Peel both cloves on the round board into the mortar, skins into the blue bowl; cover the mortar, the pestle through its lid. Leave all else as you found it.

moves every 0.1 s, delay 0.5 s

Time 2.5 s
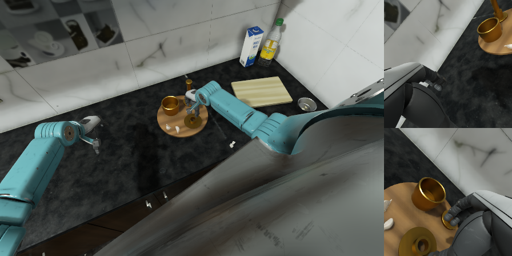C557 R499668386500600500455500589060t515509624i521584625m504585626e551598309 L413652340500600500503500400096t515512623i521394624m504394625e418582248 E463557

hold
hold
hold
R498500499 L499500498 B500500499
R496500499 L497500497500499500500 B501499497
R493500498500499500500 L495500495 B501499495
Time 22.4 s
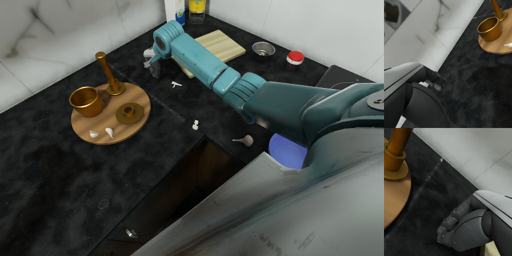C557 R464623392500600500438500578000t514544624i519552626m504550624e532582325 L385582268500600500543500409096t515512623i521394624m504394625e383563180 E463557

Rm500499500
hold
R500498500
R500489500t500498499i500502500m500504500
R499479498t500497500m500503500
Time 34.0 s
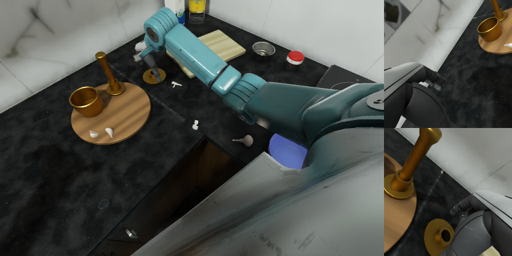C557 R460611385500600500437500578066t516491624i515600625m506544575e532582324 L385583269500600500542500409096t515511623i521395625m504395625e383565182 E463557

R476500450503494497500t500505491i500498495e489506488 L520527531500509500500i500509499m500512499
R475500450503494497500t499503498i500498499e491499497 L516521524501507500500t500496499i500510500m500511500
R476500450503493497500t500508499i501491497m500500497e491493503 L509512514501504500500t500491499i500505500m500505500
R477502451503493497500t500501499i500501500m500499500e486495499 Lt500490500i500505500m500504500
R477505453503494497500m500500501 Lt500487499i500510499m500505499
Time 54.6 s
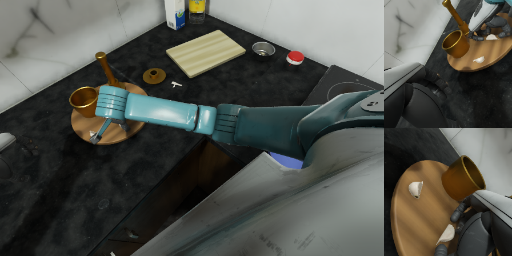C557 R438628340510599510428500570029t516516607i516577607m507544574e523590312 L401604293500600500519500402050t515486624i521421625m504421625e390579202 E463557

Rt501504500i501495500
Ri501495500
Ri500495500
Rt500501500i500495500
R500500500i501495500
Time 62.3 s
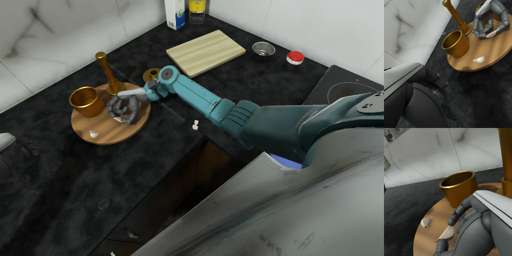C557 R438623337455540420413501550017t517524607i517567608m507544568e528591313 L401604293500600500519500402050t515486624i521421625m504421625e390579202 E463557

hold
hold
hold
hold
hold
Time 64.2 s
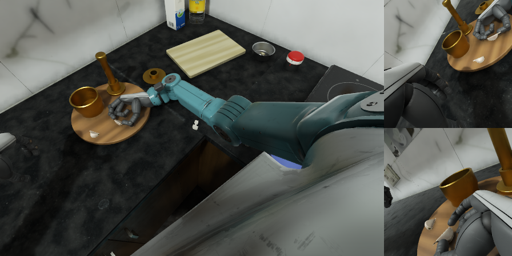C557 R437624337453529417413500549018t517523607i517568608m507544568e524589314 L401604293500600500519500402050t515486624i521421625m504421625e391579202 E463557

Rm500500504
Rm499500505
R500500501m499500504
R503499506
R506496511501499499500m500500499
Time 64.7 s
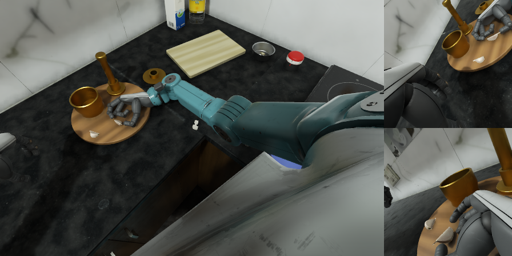C557 R438624337453530417413500549028t516517607i516576608m507544570e524589314 L401604293500600500519500402050t515486624i521421625m504421625e390579202 E463557

R507491512506497497500
R506487511512496495500
R504485510515495494500
R504485509515494493500
R504485508516493493500
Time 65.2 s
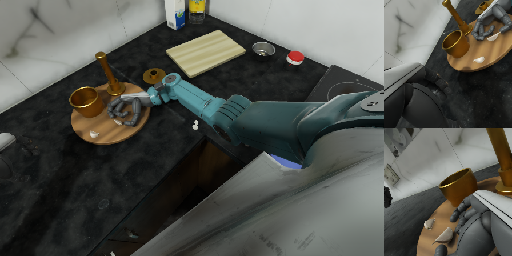C557 R438624338453530417413500549029t516516607i516577608m506543577e524588315 L401604293500600500519500402050t515486624i521421625m504421625e391579202 E463557

R504485508516494493500
R504485508515494493500
R503487507514494493500
R502492505509496496500
hold
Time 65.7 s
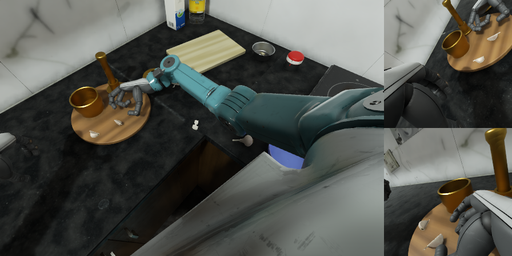C557 R441618344463549421409499542029t516516607i516577608m506543575e527585320 L401604293500600500519500402050t515486624i521421625m504421625e390579202 E463557

R500500500
hold
hold
R503499499508492503500 L508502511500506499500t500495500i500505500m500505500
R506498497517484507500 L516505524499513498500i500510500m500510500
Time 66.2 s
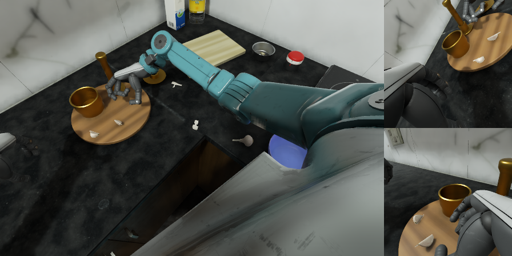C557 R443613348477571433405500533029t516516607i516577608m506543575e529581324 L401604293500600500519500402050t515486624i521421625m504421625e391579202 E463557

R509498497522480509500 L523508534499518497500t500495500i500505500m500505500
R510499496523478509500 L527509539499520497500t500496500i500504500m500505500
R510498495524477509500 L529509541500522496500t500496500i500503500
R510498495524477510500 L529509541500522496500t500496500
R511499496523477510500 L529510541500522496500t499500500i500500501m499500500
R511500496523477509500 L529509542500522497500t500489498i500507499m500504499
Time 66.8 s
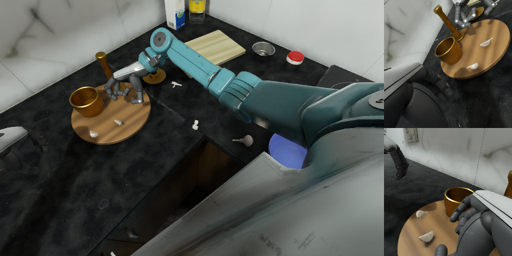C557 R446612348482582445402488514029t516516607i516577608m506543575e530581325 L406606302502600499503499400038t515481624i521428625m504428625e392579210 E463557

R511500496524477509500 L529509542499522497500t500498500i500501500m500500501
R511499495524477509500 L528509540499521497500t501492499i500505499m500502500
R511500495523478509500 L524509536500519497500t500503501i500497500m500498500
R511500496523478510500 L519508529500516497500
R512501496523477510500 L511505516500509499500
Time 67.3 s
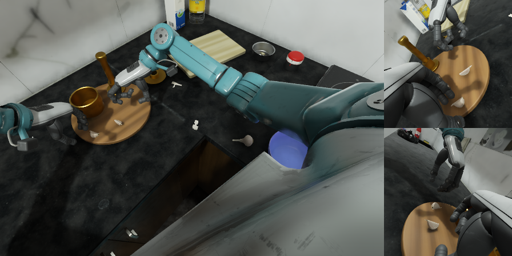C557 R451612347483595474408476470029t516516607i516577608m506543575e534581325 L420610321508600496468498405032t515478624i521430626m504431625e399578229 E463557

R512501496523477509500
R511501496523478508500
R510501497520481508500
R507501498512488505500
hold
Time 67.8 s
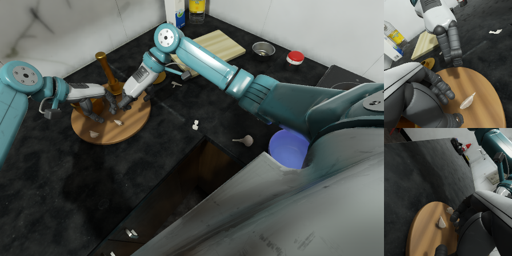C557 R456612346470595508432485428029t516516607i516577608m506543575e541583325 L433614339511599491438500422028t515474624i521432625m504431625e415567254 E463557

hold
hold
hold
Rt501500501i500501502
Rt502496508i499507510
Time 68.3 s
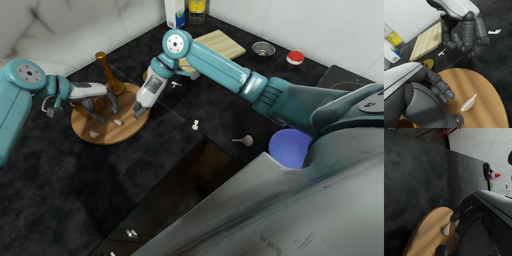C557 R460612345454585526458505409029t516516607i516577608m506543575e550584325 L433615339511599491438500422029t515475624i521431625m504431625e416566256 E463557

Rt501487515i498518515
Rt499477514i499522512
Rt500477507i501516505
Rt499486501i501510500
Rt499494500
Rt498497500
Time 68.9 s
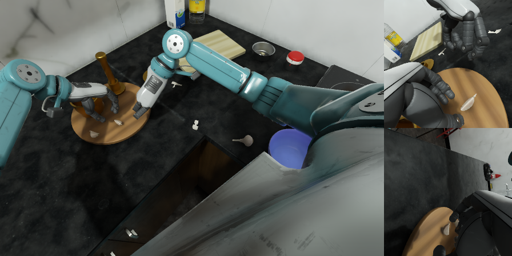C557 R460612345454585525458504409034t517514612i515582616m506543575e550584325 L433615339511599491438500422029t515475624i521431625m504431625e416566256 E463557

hold
Rt500508501i500491502 L501500500500500499500t500497500i500502500m500502500
Rt500513502i500485502 L506503499498500497500t500494499m500501500e500495503
Rt500514501i500484501 L511507498496500495500t502480494i500511497m500506498e502494505
Ri500488500 L512510497496500494500t500497500i500503500m500504500e504496505
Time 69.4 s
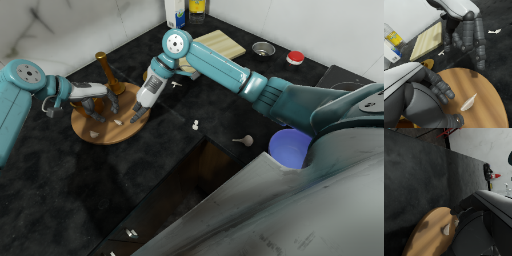C557 R460612345454585525458504409071t516489623i515606623m506543575e550584325 L433615339511599491438500422029t515475624i521431625m504431625e416566256 E463557

Rt500505500i500488500 L510513497496500495500i500501501m500503501e506498505
Ri500487500 L505513498t500495499i500503500m500502500e506498504
Rt500502498i500488500 L502513500t503473488i499518493m500509496e505499503
Rt500508499i500489500 L501508500t500498500i500502500m500502500
Rt500511500i500495500 L500503500t499514504i500493503m500498502
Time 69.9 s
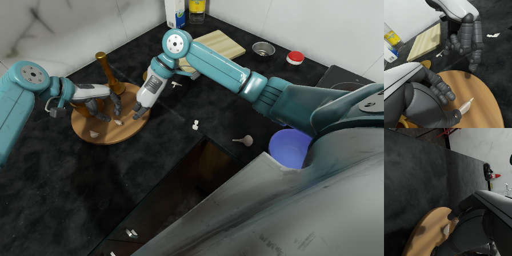C557 R460612345454585525458504409052t515500625i515589625m506543575e550584325 L437616338515598488438500422012t516463622i521438624m504434624e417564257 E463557

Rt500512500i500496500 Lt498520506i501491503m500496502
Rt500511500 Lt499512503m500498501
Rt500506500i500499500 Lt500503501i500499500
Rt500510498i501487497m500500498 Lt500499500
Rt502527492i504470489m501500497
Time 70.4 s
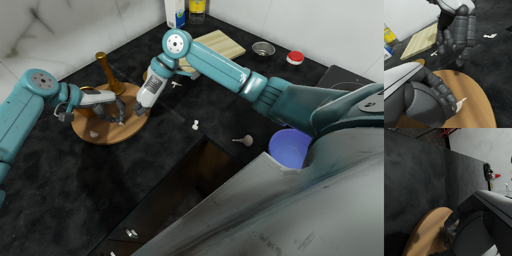C557 R460612345454585525458504409031t515511624i515571625m506543575e550584325 L439621338519597485438500422006t516461622i521440624m504438625e419564259 E463557

Rt500502500i500502500m500501500 Lt500493500i500504500m500505500
Rm500500501 Li500505500m500506500
Ri498518505 Lt500494500i500506500m500506500
Lt500494500i500506500m500506500
Lt500494500i500506500m500506500
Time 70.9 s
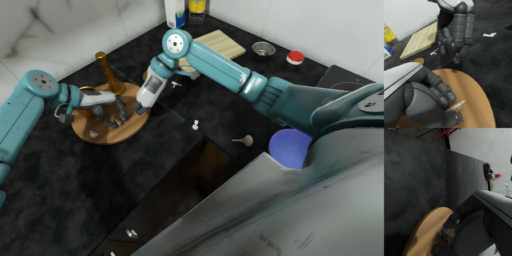C557 R460612345454585525458504409004t516530622i517555622m506543573e550584325 L439622338519597485438500422019t515471625i521436625m504436626e419564258 E463557

Lt500497499i500502499m500501499
Lt500494497i500504498m500502498
Lt501490496i499506498m500503498
Lt501488496i499507498m500504498
hold
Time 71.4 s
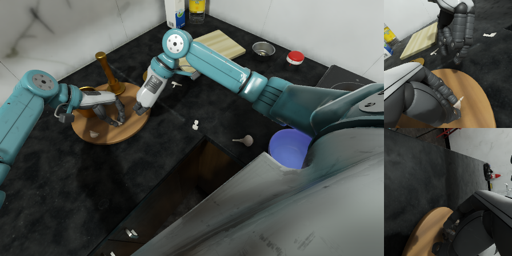C557 R460612345454585525458504409017t515524624i516569625m506543574e550584325 L439622338519597485438500422006t515464625i521442626m504444626e419564258 E463557

Li500507497
Lt501490497
hold
hold
R495502493501501501500 L500501500503500503500
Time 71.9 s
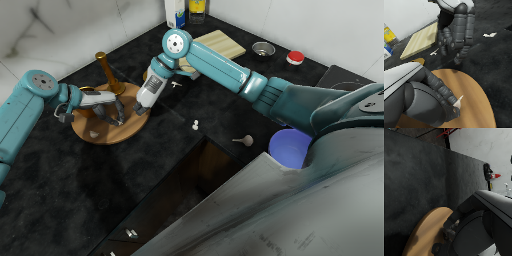C557 R460612345454585525458504409018t515524624i516569625m506543574e550584325 L439622338519597485438500422002t515461624i521444626m504444625e419564258 E463557

R489506485503503501500 L501501499505500506500e484506488
R485509478503504501500 L502501497506500508500
R484509476503505501500 L503502497506500508500
R484508477503505501500 L502502499504500505500
R484508480504504501500
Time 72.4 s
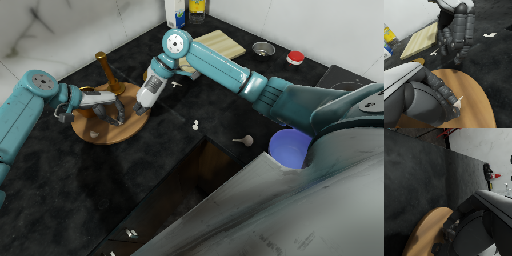C557 R460612345454585526458504409018t515524624i516569625m506543574e550584325 L439622338518597486438500422002t515462624i521444625m504444625e419564258 E463557

R486507490
R488506499501501500500 L500502499
R493504503
hold
hold
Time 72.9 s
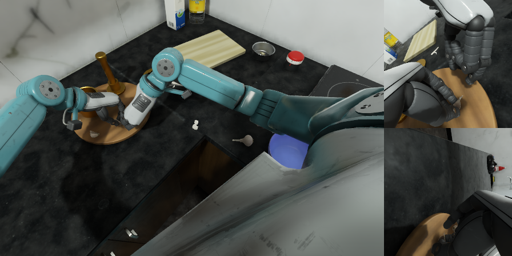C557 R451616333455582535450509414018t515524624i516569625m506543574e548590319 L439622338507600495438500422002t515461624i521444625m504445625e412567253 E463557

hold
L500503500t501484494i499510496m501505498
L500504500t502479491i499514494m501507497
hold
hold
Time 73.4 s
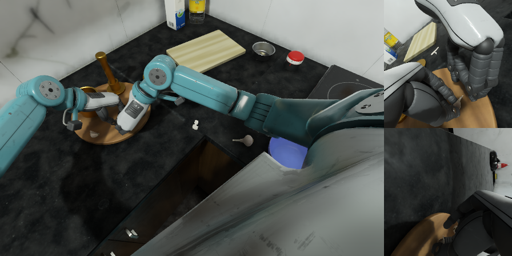C557 R448618333455582536450510414018t515524624i516569625m506543574e545590319 L439622337507600495438500422002t515461624i521444625m504445625e412567253 E463557

R497502503 Lm500508496
R495503507
R493504508
R494503508
R496503505
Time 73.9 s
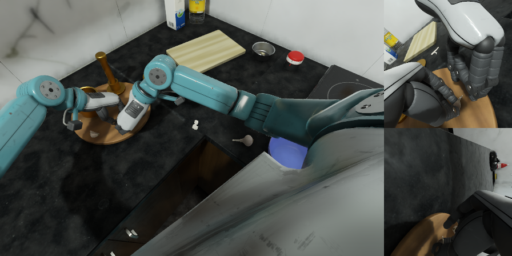C557 R448618333455582536450510414018t515524624i516569625m506543574e545590319 L439622338507600495438500422001t515460624i522445625m504444625e412567253 E463557

hold
R501500502
R502500503
R503500504
R502500503
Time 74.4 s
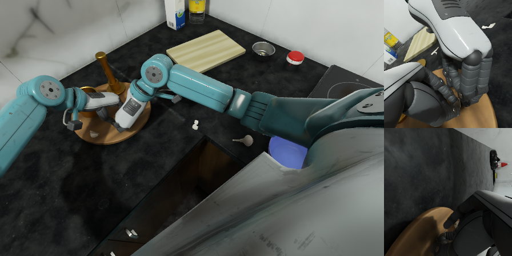C557 R446620336455582536450510414018t515524624i516569625m506543574e542589319 L439622338507600495438500422001t515460624i522445625m504445625e412567253 E463557

R503500503
R503500504
R503500504
R502500504i500497500
R502500504
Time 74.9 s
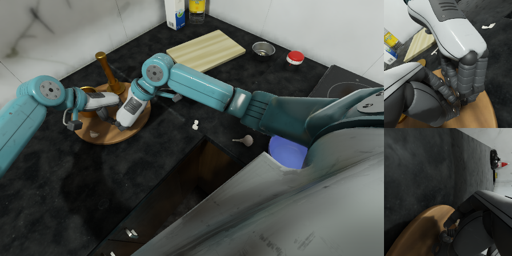C557 R446620337455582536450510414018t515524624i515570625m506543574e543589320 L439622338507600495438500422001t515460624i522444625m504445625e412567253 E463557

R502500504i500495499 Lt501481492i498516493
R502500503
R501500502i500494499
Ri500494499
Ri500494499
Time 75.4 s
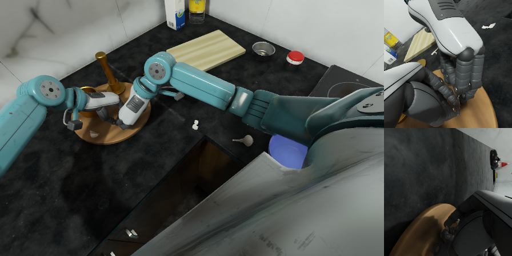C557 R448620339455582536450510414019t515524624i515572626m506543574e544589320 L439622338507600495438500422001t516460624i522444625m504445625e412567253 E463557

Ri500494499
R500499501
R501499502
R501498503i500495499
R501498504
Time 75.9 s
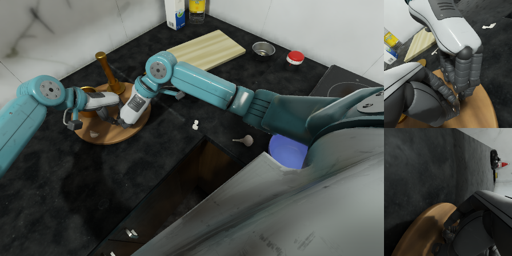C557 R448620339455582536450510414018t515524624i515570625m506543574e544589320 L439622338507600495438500422000t516460624i521443625m504445625e412567253 E463557

Ri500501500
Ri500503500
Ri500504501
hold
hold
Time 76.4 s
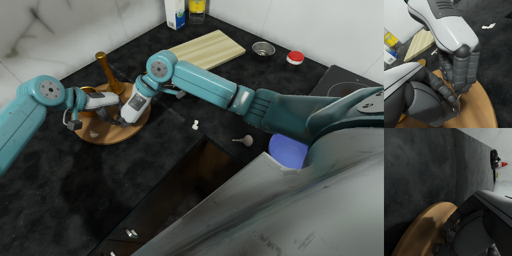C557 R449619340455582536450510414016t515524624i515565625m506543574e544588321 L439622338507600495438500422000t516460624i521444625m504445625e412567253 E463557

R500501501494499503500
R501503502488497507500
R502504503486496509500
R502504503486496509500
R501503503485496508500
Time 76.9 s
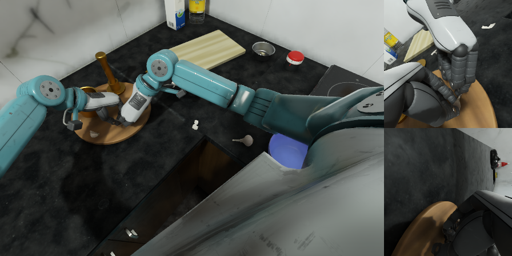C557 R449619341455582536450510414017t515524624i516569625m506543574e544588321 L439622338507600495438500422000t515460624i521444625m504446625e412567253 E463557

R501503503485496508500
R501503504486496508500
R501504503487497508500
R500502502492498505500
hold
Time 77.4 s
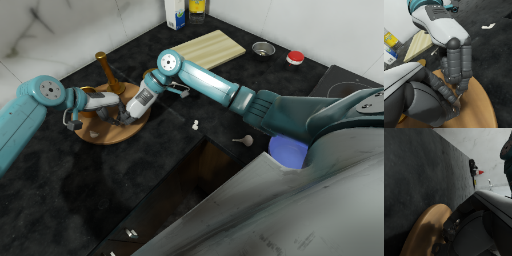C557 R449621341442580513456483412017t515524624i516569626m506543574e544589320 L439622338507600495438500422000t515460624i521444625m504446625e412567253 E463557

hold
Rt501499501
Rt502499501
Rt501504501i499495500
Rt501505500i500495500
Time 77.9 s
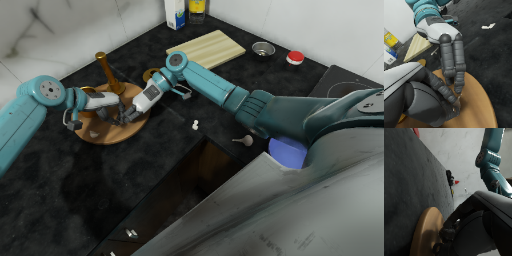C557 R449621342433574497463463415017t514525624i516569626m506543574e540589319 L439622338507600495438500422000t515460624i521444625m504446625e412567253 E463557

Rt501505500i500494500
Rt501501500i500498500
Rt502514496i502486495m500500499
R500501500t504531487i505470486m500500497
Rt506542477i508461476m500500497
Rt504530483i505473483m500500497
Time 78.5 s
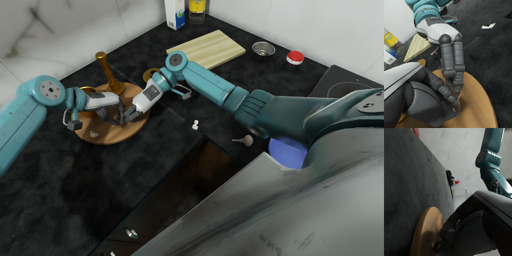C557 R449621342433575497463463415010t514529624i515565626m506543574e540589319 L439622338507600495438500422000t515460624i521444625m504446625e412567253 E463557

Rt500489503i497512504m500500503
Ri498513505m500500502
R499500499t501489503m500500502
R498499497m500500501
R497499496t500498501
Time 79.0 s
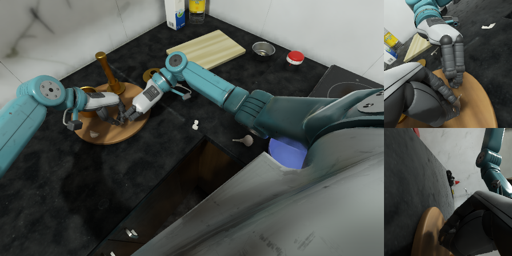C557 R449622341434575497463463415000t514543621i518550621m506543571e540589319 L439622338507600495438500422000t515460624i521444625m504446625e412567253 E463557

R497498496i499501500
R498499497t500501500 Lt500481492i498516493m501506497
hold
hold
hold
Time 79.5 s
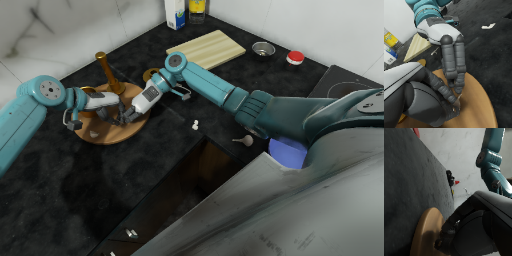C557 R449621340434575497463463415007t515531624i516562626m506543574e540589319 L439622338507600495438500422000t515460624i521444625m504446625e412567253 E463557

R500501500
hold
R499501499
R498501498
R497501498
R497501498
R497501498i500499500
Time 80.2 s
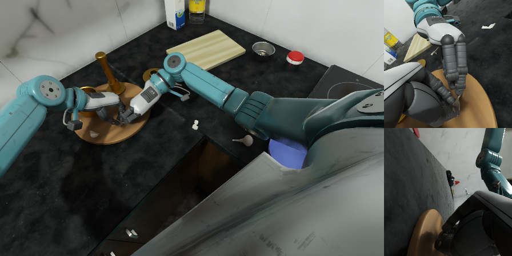C557 R448621340434575497462463415006t515532624i515563626m506543574e540590319 L439622338507600495438500422000t515460624i519444625m504445625e412567253 E463557

R497500497
hold
hold
hold
Rt500504500i500497500
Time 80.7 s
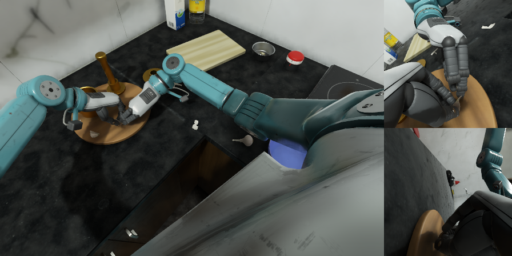C557 R447621338434575497462463415006t515532624i515562626m506543574e539590318 L439622338507600495438500422000t514461624i519445625m504445625e412567253 E463557

L499504499500500500500
Rt500504500
Rt500504500i500497500
Rt500504500
Rt500504500i500497500
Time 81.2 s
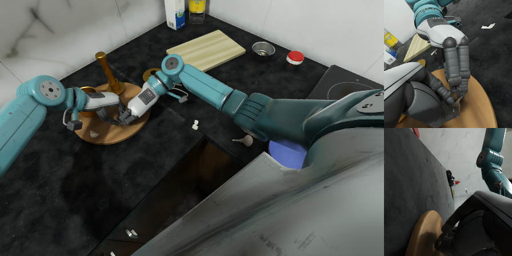C557 R447621338434575497462463415004t515533624i516559625m506543574e539590318 L439622338507600495438500422000t514461624i519446624m504445625e412567253 E463557

Rt500504500i500497500
Rt500504500
R500501501497498502500t501505498i501494498
R500501502493494505500t503522490i505477489m500500498
R500501502492494506500t504530485i506470484m500500497
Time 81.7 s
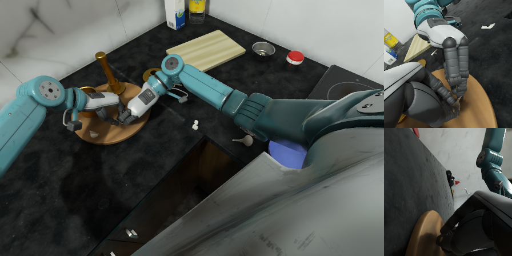C557 R447621338434575497463463415000t515539624i516555626m506543574e539590318 L439622338507600495437501422000t514461624i519446624m504445625e412567253 E463557

Rt502521491i504479490m500500497
R500500501499499501500t502512495i503487495m500500497
Rt501503498i501496498m500500497
Rt501499500i500499500m500500497
Rt501500499i499500500m500500497
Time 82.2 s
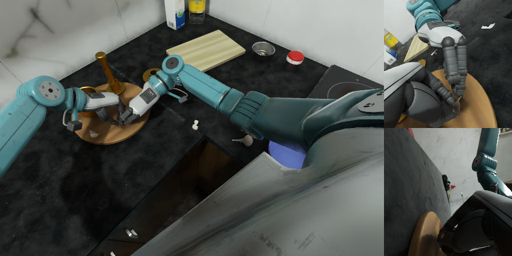C557 R447621338431571489469457416000t515543623i517552625m506543573e537589318 L439622338507600495437501422000t514461624i519446624m504445625e412567253 E463557

Rm500501498
R500500500500501500500t500501499
R500500499497505502500i500498499m500500501
R500500499495509504500
R500500498494511505500t503521491i504480490m500500502
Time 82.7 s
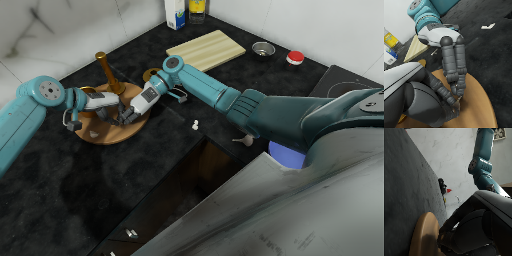C557 R447621338429570486471454416000t515542623i518553626m506543568e534588319 L439622338507600495437501422000t514461624i519446624m504445625e412567253 E463557

R500499498493512505500t502516494i502485493m500500497
R501499497493512505500t501507498i502494498m500500497
R500499497494511504500t501497501i501503502m500500507
R499500498496507503500
R498500498m500500507
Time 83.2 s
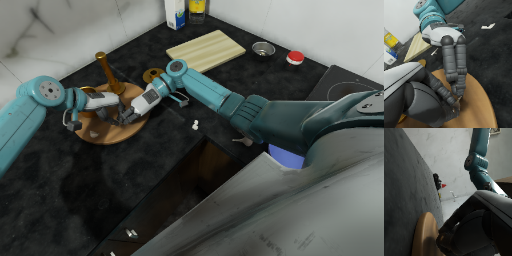C557 R447621338425566490464448422000t514542623i517552625m506544568e538592315 L439622338507600495437501422000t514461624i519446624m504445625e412567253 E463557

R497500498i499500500
R497500497i499500500
R496500497
R496501497t501506497i501491496 L500504500
R497500498t504527487i506471484m500500497
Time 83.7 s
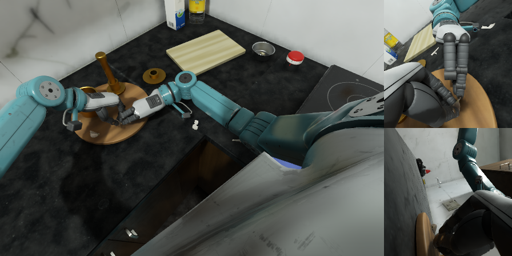C557 R447620337421561496457440433000t515540623i518554626m506544573e543597309 L439622338507600495437501422000t514461624i519446624m504445625e412567253 E463557

R497501498t506534480i508466477 Li501512495m500506498
Rt505526486i506475485m500500497
Rt505518491i505483491m500500497
R499500500t504509496i503491496m500500497
Rt503501499i502499500m500500497
